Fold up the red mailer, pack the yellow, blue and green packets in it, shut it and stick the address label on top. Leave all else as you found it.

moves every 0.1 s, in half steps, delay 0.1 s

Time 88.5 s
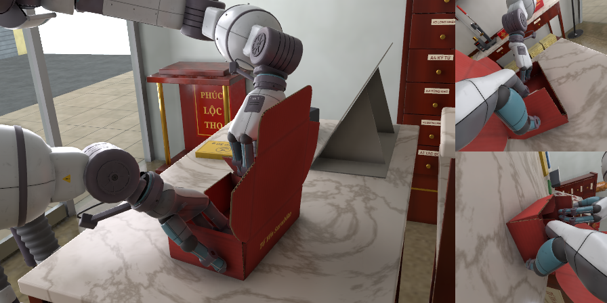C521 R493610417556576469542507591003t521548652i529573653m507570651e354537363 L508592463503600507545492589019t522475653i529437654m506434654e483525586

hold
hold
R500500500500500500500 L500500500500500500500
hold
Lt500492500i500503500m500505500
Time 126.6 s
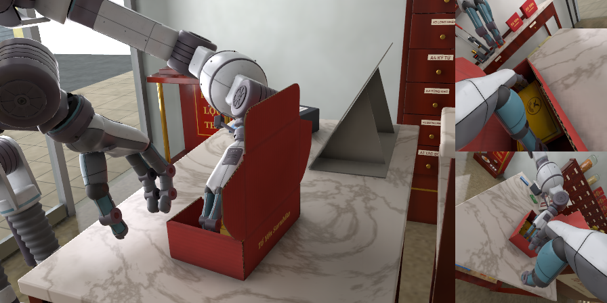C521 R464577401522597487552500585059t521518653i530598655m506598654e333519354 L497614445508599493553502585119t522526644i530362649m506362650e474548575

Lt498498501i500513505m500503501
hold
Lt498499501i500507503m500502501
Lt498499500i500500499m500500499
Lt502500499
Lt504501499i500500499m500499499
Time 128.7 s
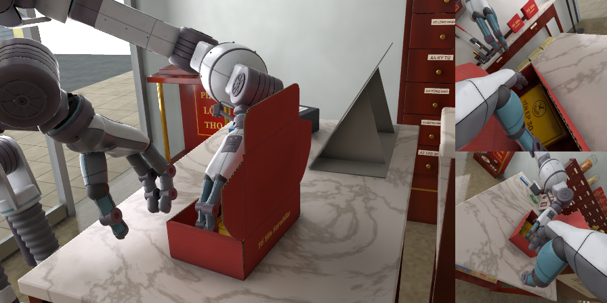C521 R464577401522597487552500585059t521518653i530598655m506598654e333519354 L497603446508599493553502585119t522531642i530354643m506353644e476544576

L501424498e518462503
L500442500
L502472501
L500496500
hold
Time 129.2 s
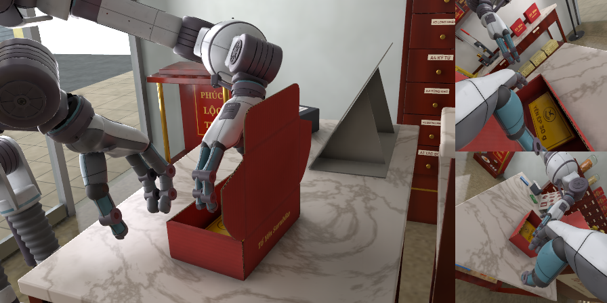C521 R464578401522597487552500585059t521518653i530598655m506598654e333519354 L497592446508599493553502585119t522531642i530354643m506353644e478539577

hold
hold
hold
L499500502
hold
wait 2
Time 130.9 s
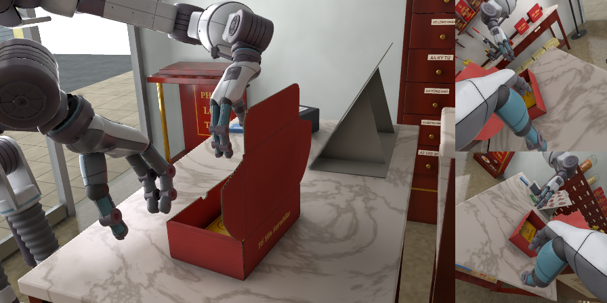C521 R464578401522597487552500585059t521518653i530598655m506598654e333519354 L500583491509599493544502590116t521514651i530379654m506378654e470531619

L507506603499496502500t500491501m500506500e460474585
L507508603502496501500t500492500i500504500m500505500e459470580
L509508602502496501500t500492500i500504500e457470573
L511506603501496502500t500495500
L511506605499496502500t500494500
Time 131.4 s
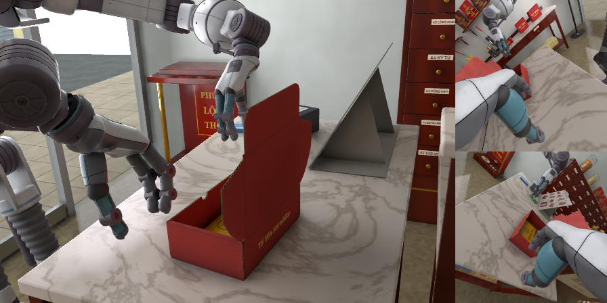C521 R464577401522597487552500585059t521518653i530598655m506598654e333519354 L502585520509599493540503592093t521501653i530387655m506388654e458524641

L511508605500496500500t500498500m500501500
L511506603502496501500t500495500i500503500m500502500
L513504603502496501500t500498500i501500500m499500500
L513504603500496500500t500499500
L513504603500496500500i500499500m500499500
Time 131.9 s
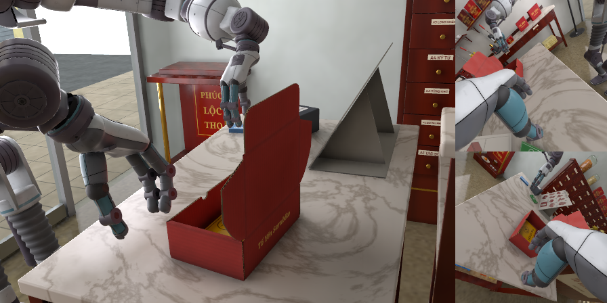C521 R464578401522597487552500585059t521518653i530598655m506598654e333519354 L505586551509599493536503593086t521495653i530389655m506389654e441513661

L513504603502496501500
L515504604501496502500
L516504602499496502500
L514504601500496500500
L513502603502496501500
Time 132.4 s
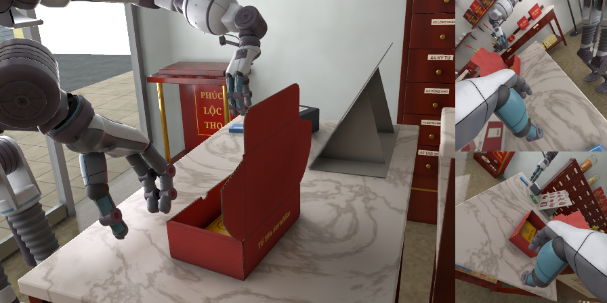C521 R464578401522597487552500585059t521518653i530598655m506598654e333519354 L508587577509599493533504594087t521495653i530389655m506388654e432504669

L513504603502494501500
L514512599
L513524591502496501500
L510550563
L505566535
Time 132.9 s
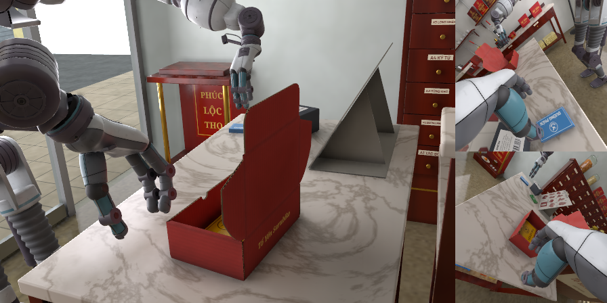C521 R464577401522597487552500585059t521518653i530598655m506598654e333519354 L511591604509599493529504596087t521496653i530389655m506388654e425496674

L503548513
L501516502
hold
hold
hold
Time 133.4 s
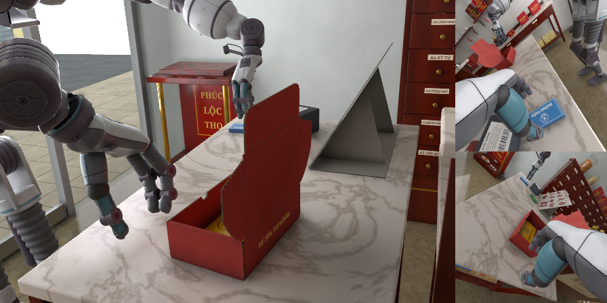C521 R464577401522597487552500585059t521518653i530598655m506598654e333519354 L511599606509599494529503596087t521496653i530389655m506388654e426499673

hold
L498534506498500499500t500497500i500503500m500504500
L497566510498502499500t500493500i500507500m500507500
L496570507t500490500i500510500m500510500
L501548504t500489500i500511500m500511500
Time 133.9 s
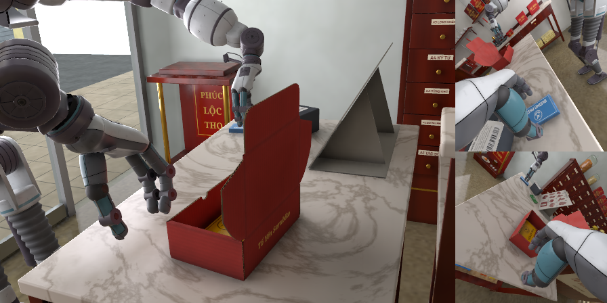C521 R464578401522597487552500585059t521518653i530598655m506598654e333519354 L511608607509599493529504595078t522491653i530393655m506393654e427502672

L500524500t500489500i500511500m500511500
L498508499t500490500i500511500m500511500
Lt500491500i500511500m500511500
Lt500502500i500501500m499500500
Lt500496499i500501499m500499499
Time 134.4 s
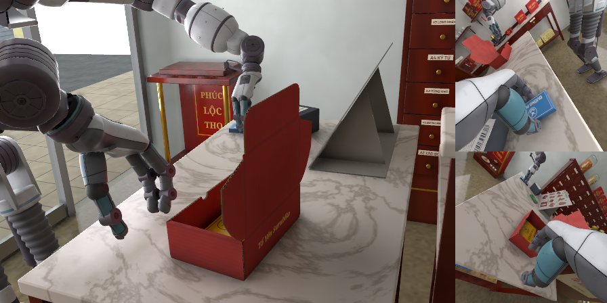C521 R464577401522597487552500585059t521518653i530598655m506598654e333519354 L511613607509599493529504595054t521482654i530407655m506407655e428505671

Lt500491499i500503499m500500499
Lt501488499i500506499m500502499
Lm500503499
Lt501488498i500509499m500506499
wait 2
L502464501
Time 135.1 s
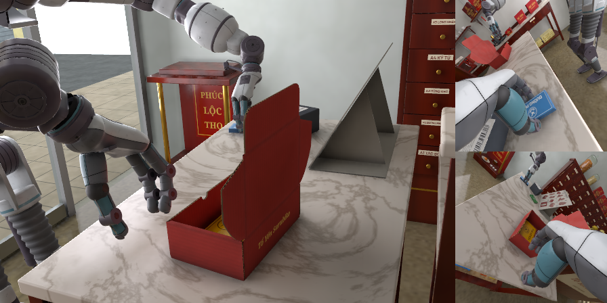C521 R464578401522597487552500585059t521518653i530598655m506598654e333519354 L511613608509599493529504595053t522480653i530407654m506406654e428505671

L500430500
L497412497
L488416484500502500500
L476426460500506500500
L466442435500510500500
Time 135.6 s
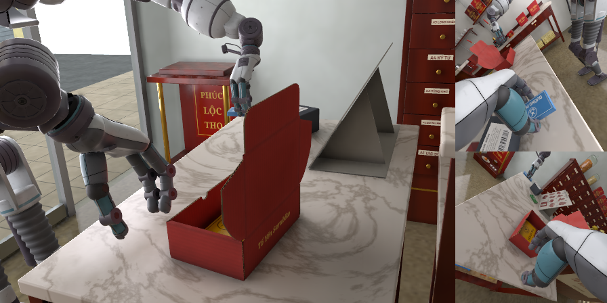C521 R464577401522597487552500585059t521518653i530598655m506598654e333519354 L510596606510599493530504595053t522480653i530407655m506407654e424496674

L468464412499510502500
L477476402499510502500
L483484396499510502500
L488486393498510499500e538536475
L488488393498510499500
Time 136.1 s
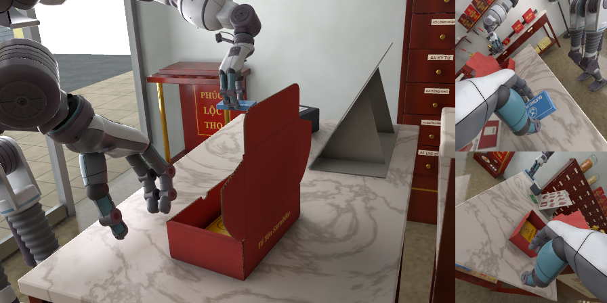C521 R464578401522597487552500585059t521518653i530598655m506598654e333519354 L503586583509599493539503592053t522481653i530407655m506407654e427499672

L489486383498510499500
L488490385499508502500
L492494392499506502500
L492494392498504499500
L492494394498504499500
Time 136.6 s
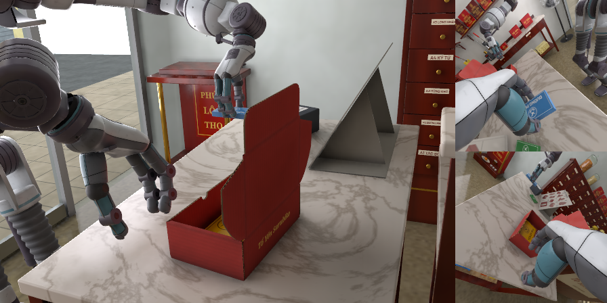C521 R464578401522597487552500585059t521518653i530598655m506598654e333519354 L501584553507599492546504589053t522481653i530407655m506407654e441512662

L492494394498504499500e552538440
L492496392500504500500
L492496392
L490498392498502499500
L492496392
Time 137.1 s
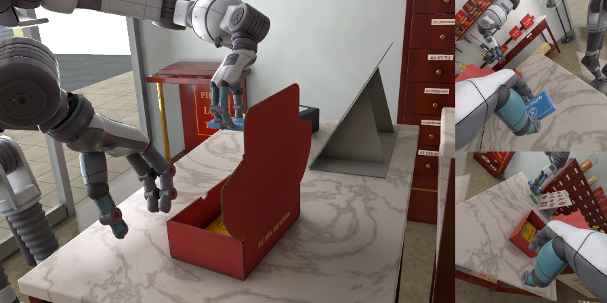C521 R464577401522597487552500585059t521518653i530598655m506598654e333519354 L499582523507599492549504587053t522481653i530407655m506407654e455523645

L492494392499502498500e547524420
L492496392e546520417
L492496392498502499500e542522414
L492500392e537522411
L494498393
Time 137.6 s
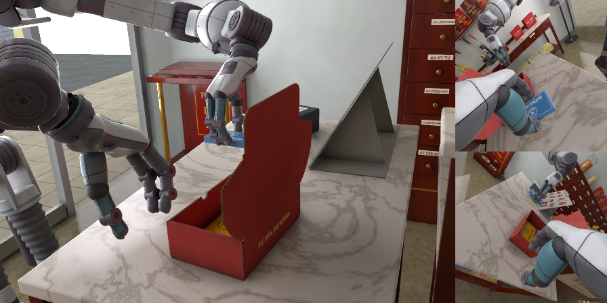C521 R464578401522597487552500585059t521518653i530598655m506598654e333519354 L497581493507599491550504586053t522481653i530407655m506407654e468531622

L492496392
L490498394500502500500
L492498392
L494496393e523502402
L492500392499500498500e518500403
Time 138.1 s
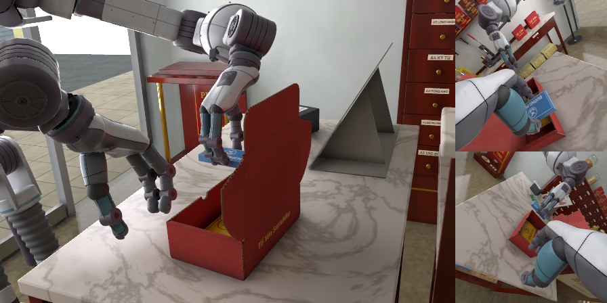C521 R464577401522597487552500585059t521518653i530598655m506598654e333519354 L496581463506599492552504586053t522481653i530407655m506407654e477536595

L493504398e511504406
L494528422e500514425
L497548449e492522452
L498538479498500499500
L499514496
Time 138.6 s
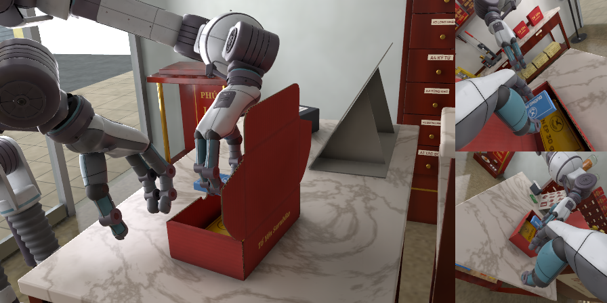C521 R464578401522597487552500585059t521518653i530598655m506598654e333519354 L495586440507599492552503585053t522481653i530407655m506407654e479538573

L501500502
hold
hold
hold
L498536499501502498500
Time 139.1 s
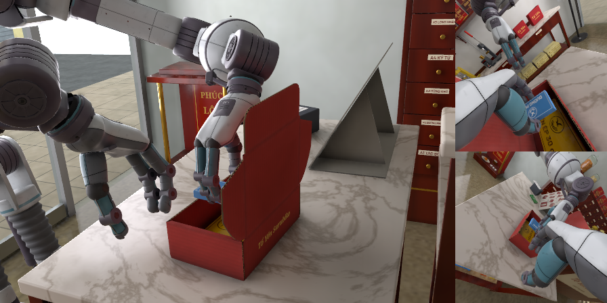C521 R464578401522597487552500585059t521518653i530598655m506598654e333519354 L494588439507599491552504585053t522481653i530407655m506407654e479539572

L494570498
L494582498
L498566499500500500500
L500548500e493514496
L499532502
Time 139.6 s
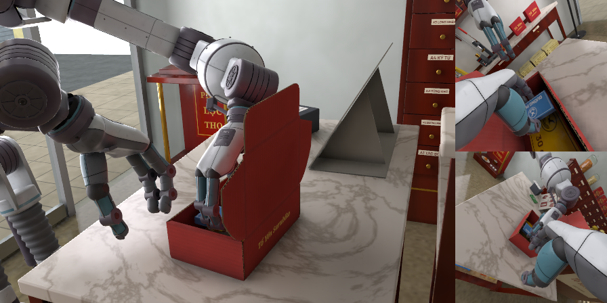C521 R464577401522597487552500585059t521518653i530598655m506598654e333519354 L494605439507599492553503585053t522481653i530407655m506407654e475547571

L502512501
hold
hold
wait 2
Lt500491499i500506499m500503499
Lt500497500i500502500m500501500
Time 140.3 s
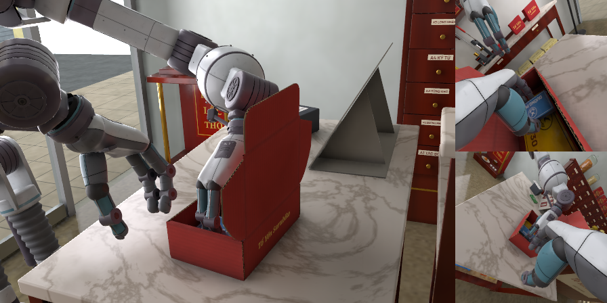C521 R464578401522597487552500585059t521518653i530598655m506598654e333519354 L494607439508599491553503585056t522482653i530406655m506406654e475547571

Lt500501500i500499500m500499500
hold
L500502500t500501500i500499500m500499500
Li500499500m500499500
Lt500503500i500497500m500497500
Lt500505500i500494500m500495500
Lm500495500
Lt500504500
hold
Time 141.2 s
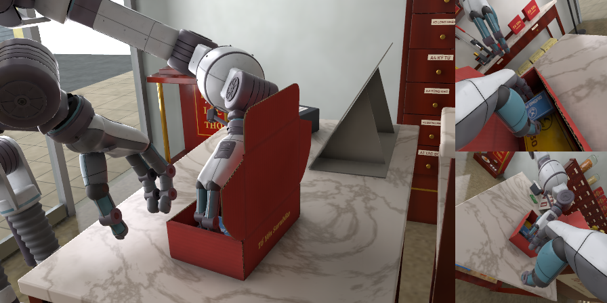C521 R464578401522597487552500585059t521518653i530598655m506598654e333519354 L494608439508599492553503585066t521486653i530400655m506400654e475547571

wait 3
L500496500
L500470500t500500501
L500442500t500498500
L500418500t500497500
L498418499
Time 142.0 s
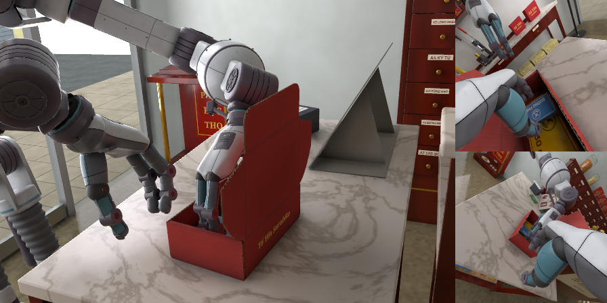C521 R464577401522597487552500586059t521518653i530598655m506598654e333519354 L494601439508599491553503585067t521487653i530400655m506400654e476545571

L499446498
L500484500
hold
hold
hold
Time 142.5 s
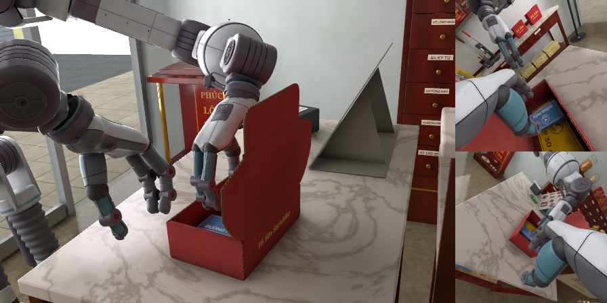C521 R464578401522597487552500585059t521518653i530598655m506598654e333519354 L494590439508599492553503585065t521485653i530400655m506399654e478541572

hold
L514486541500506500500t500503500i500496500m500496500e506484531
L532472581500512500500t500507500i500493500m500493500e507476564
L542470603500512500500t500510500i500490500m500490500e502478575
L540482604501512502500e497486572
